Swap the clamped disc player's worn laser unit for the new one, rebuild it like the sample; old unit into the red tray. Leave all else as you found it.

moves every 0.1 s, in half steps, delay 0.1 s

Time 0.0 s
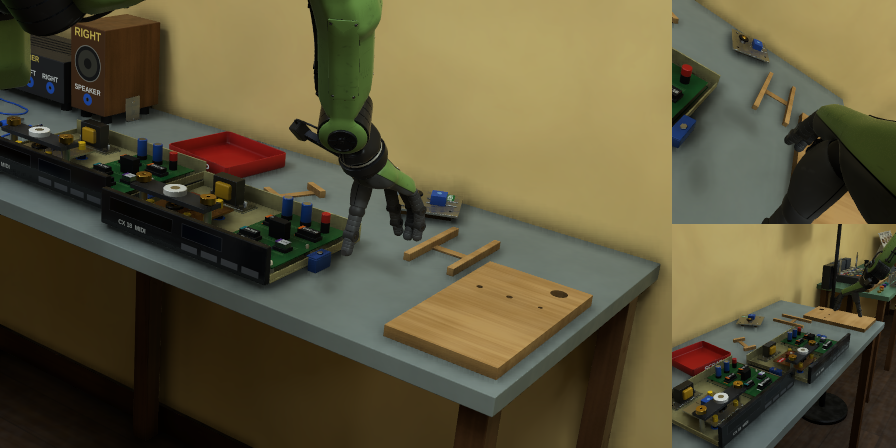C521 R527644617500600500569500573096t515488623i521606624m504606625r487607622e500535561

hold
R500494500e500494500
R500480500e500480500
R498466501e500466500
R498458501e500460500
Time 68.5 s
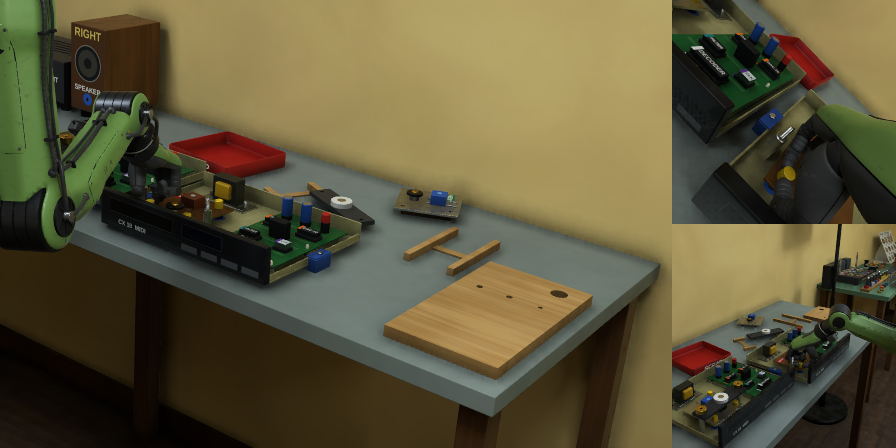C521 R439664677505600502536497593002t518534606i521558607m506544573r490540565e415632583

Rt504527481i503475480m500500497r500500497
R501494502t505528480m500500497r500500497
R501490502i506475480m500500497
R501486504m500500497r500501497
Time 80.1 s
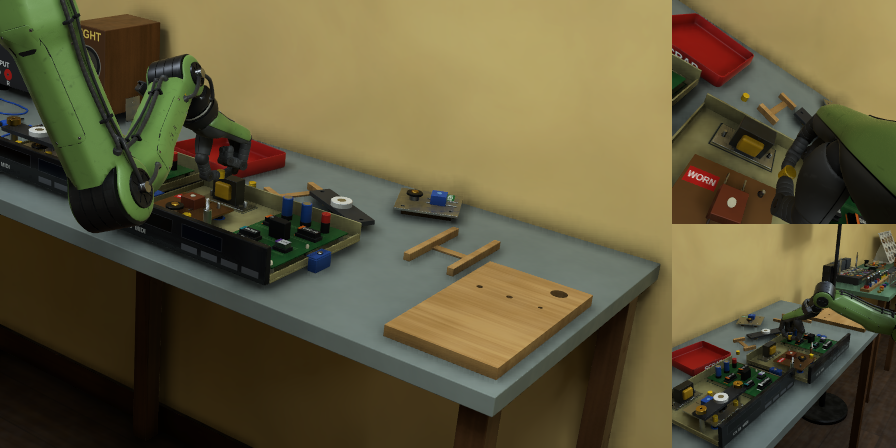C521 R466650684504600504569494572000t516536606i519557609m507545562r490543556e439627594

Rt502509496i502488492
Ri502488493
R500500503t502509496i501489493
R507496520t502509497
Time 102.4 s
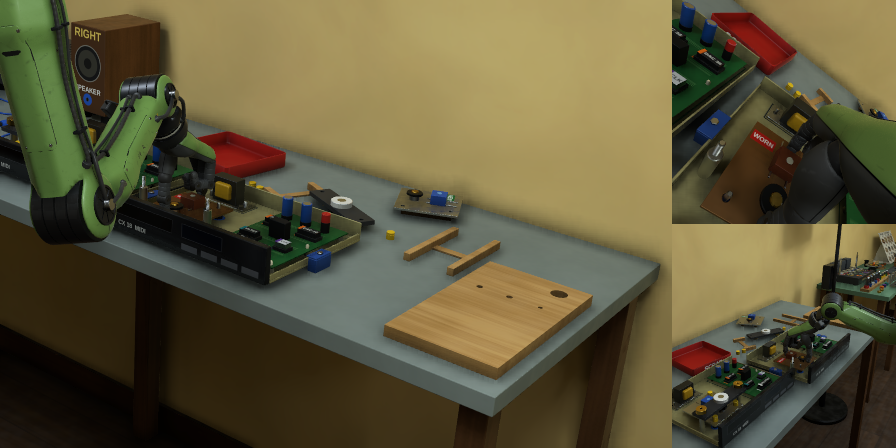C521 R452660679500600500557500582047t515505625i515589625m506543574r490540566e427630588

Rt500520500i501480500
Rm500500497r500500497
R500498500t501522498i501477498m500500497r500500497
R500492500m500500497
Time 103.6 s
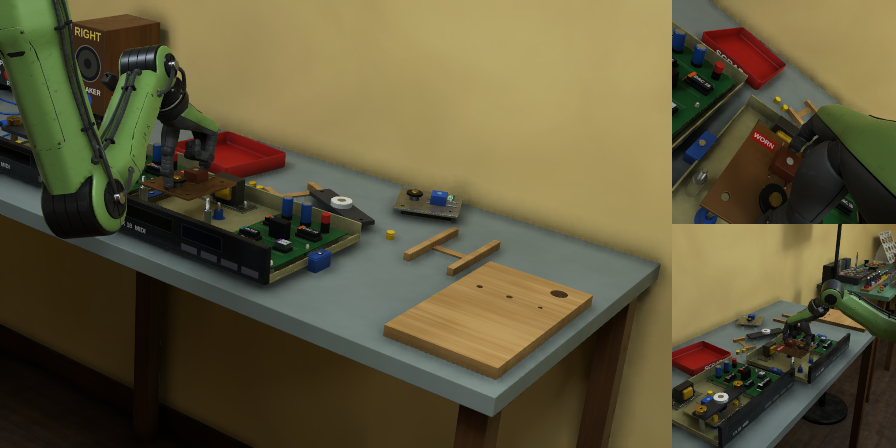C521 R454647681502600500559499581045t516506625i514587626m506544564r490542557e431630595

R562488578500512500500
R565496582501512502500
R565498582501510502500
R563498580501508502500
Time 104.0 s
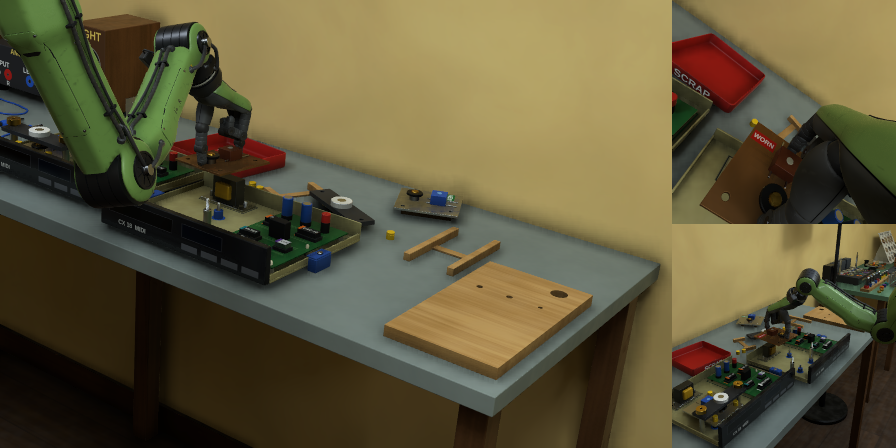C521 R468643700501600499566500575045t516506625i514587626m506544563r490542556e439623618

R561498577503506500500
R550498562503504500500t500522498m500501500r500501500
R537498544
R519498523
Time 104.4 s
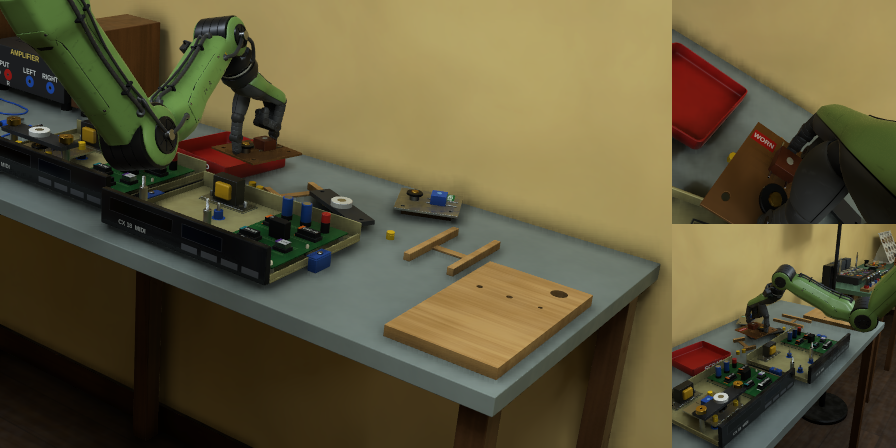C521 R480643716500600499569501572045t515506625i514587626m506545563r490543556e442615631

R506500505
R502500499
hold
B501500501
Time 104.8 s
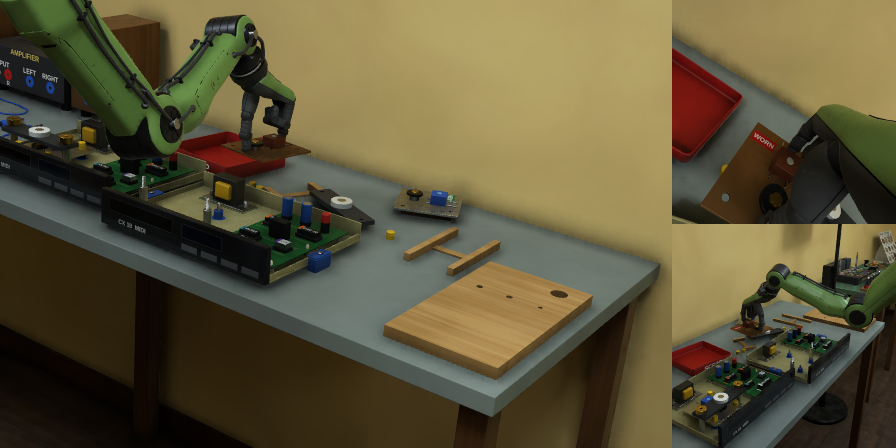C521 R481643718500600500569500572046t515506625i514587626m506545563r490543556e443615632

B510500510
B525501525
R497502510 B539501534
R499506513 B546501536
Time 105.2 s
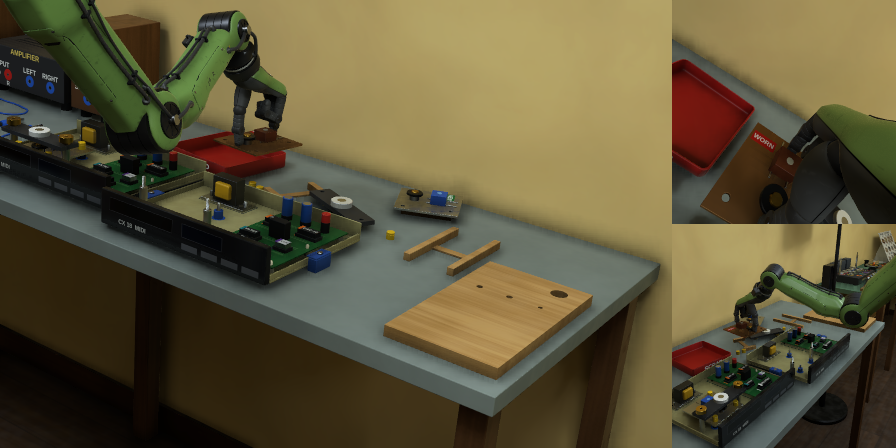C521 R475642727500600501565499576046t515506625i514587626m506545563r490543556e441615641

B545501537
B535500531
B520499516
R500492491
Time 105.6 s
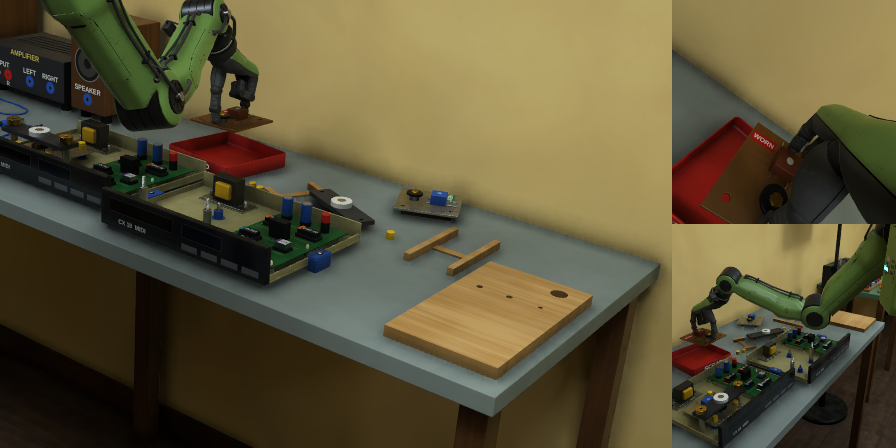C521 R461644763500600499555500584046t515506625i514587626m506545563r490543556e438615671

hold
hold
hold
hold
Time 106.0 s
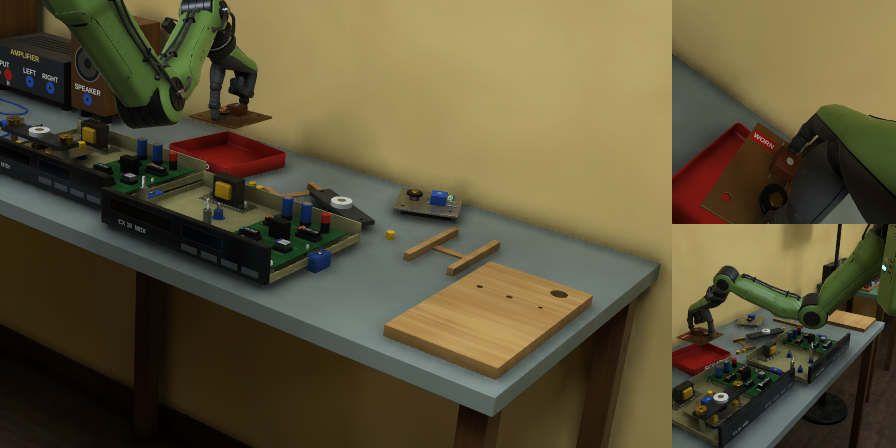C521 R462643761500600500555500583046t515506625i514587626m506545563r490543556e438615670

R498500501
hold
hold
hold
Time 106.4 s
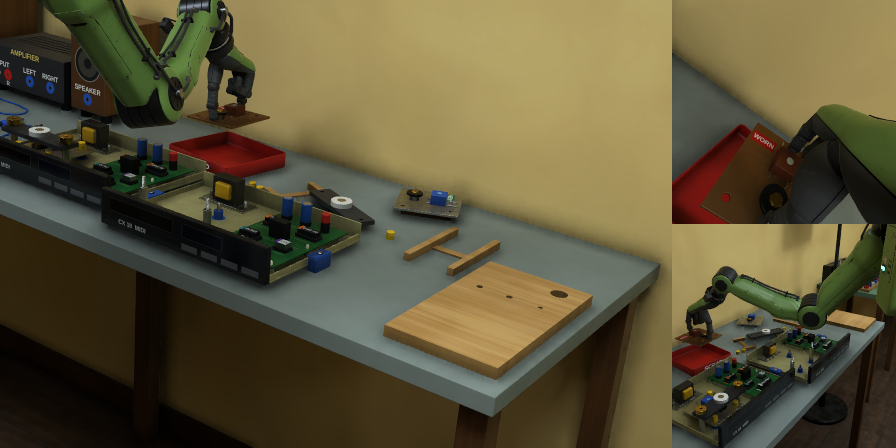C521 R461643762500600500555500584046t515506625i514587626m506545563r490543556e438615670

hold
R499518503500498500500 B500500500
R500540504
R501560506500496500500
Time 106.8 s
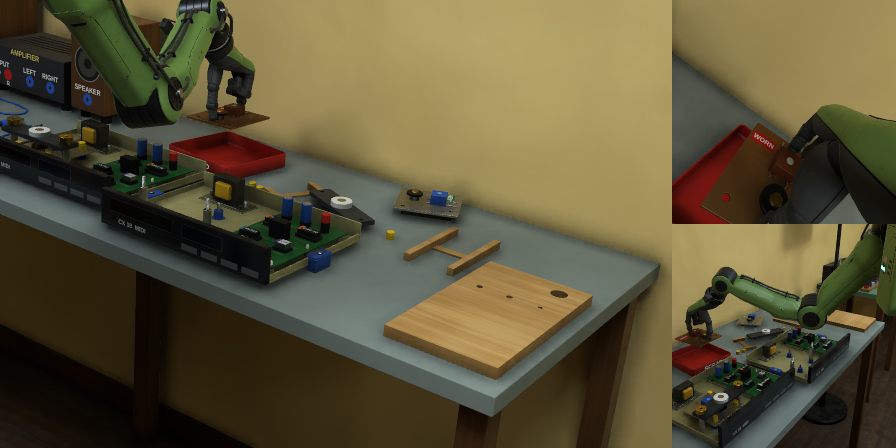C521 R461645762500600500554500584046t515506625i514587626m506545563r490543556e438615670

R501568506500494500500
R500560504t500522498i503478498
R501546502500498500500
R500532500502498499500
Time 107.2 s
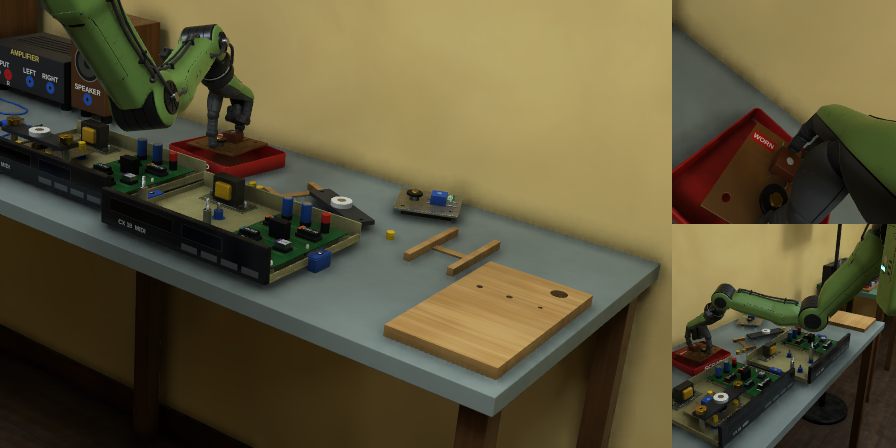C521 R461659763500600499552501586046t515505625i515587626m506545563r490543556e436616670

R499524498502498499500
R499518498
R500512500
R500506500
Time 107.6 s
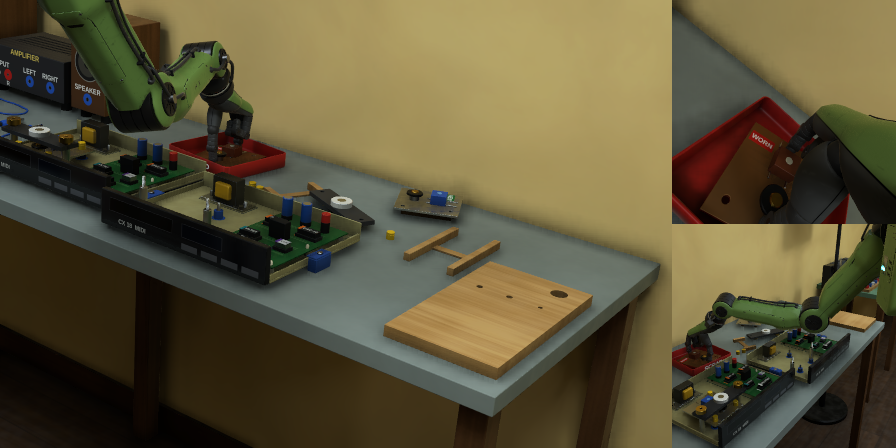C521 R461665763500600500551500586046t514505624i516587626m506545563r490543556e435616669

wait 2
Rt501512500i500489500
Rt500499500i500499500
Rt500498500i500501500
Rt500497500i500502500
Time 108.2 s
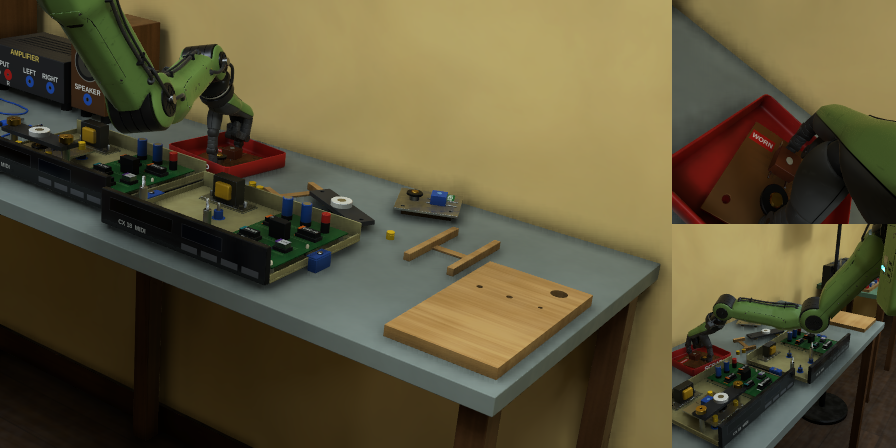C521 R461665763500600500551500586048t514504624i516588626m506545563r490543556e435617669

Rt500497500i500504500
Rt500496500i500505500m500499503r500499502
Ri500505500m500499506r500498506
R498500501t501498500m500500506r500497507
R498496501i499501500m500500506r500498506
